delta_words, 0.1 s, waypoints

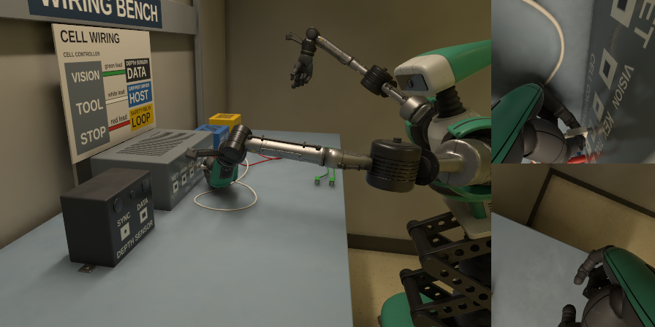R 198 152 1603, -46 67 -58, 17 71 69, 16, tips 17 25 107, 17 69 108, 7 44 74, -10 40 66, -21 39 59. L -108 319 972, -42 5 91, -4 -100 3, 0, tips 15 -38 124, 16 -58 126, 6 -44 64, -10 -43 57, -22 -42 52. Base. Camera 370, 0 30 95, 100 0 0

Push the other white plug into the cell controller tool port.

R right 0 tipaway 0 open 1t500500500i500499500m500500499r500499499l500500500 L left 3 up 1 away 1 tipaway 0t502482494i504518493m500499499r501501500l501501500 B500500500
